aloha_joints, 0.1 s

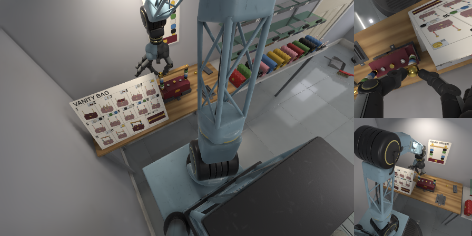R joints 21 15 16 116 -5 50 -66, 599 -60 232, 0 0 -100, 44 90 0, 22, tips 0 -24 176, 30 125 157, 0 21 178, -30 125 157. Torso joints 463. Camera -1 170 798, 44 -25 -86, -49 -87 0
[0.358, 0.258, 0.282, 2.030, -0.090, 0.866, -1.146, 0.15, 0.000, -0.024, 0.176, 0.030, 0.125, 0.157, 0.000, 0.021, 0.178, -0.030, 0.125, 0.157, 0.463]

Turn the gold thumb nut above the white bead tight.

[0.344, 0.258, 0.266, 2.030, -0.084, 0.866, -1.062, 0.03, 0.000, -0.021, 0.176, 0.030, 0.124, 0.158, 0.000, 0.017, 0.178, -0.030, 0.124, 0.157, 0.463]
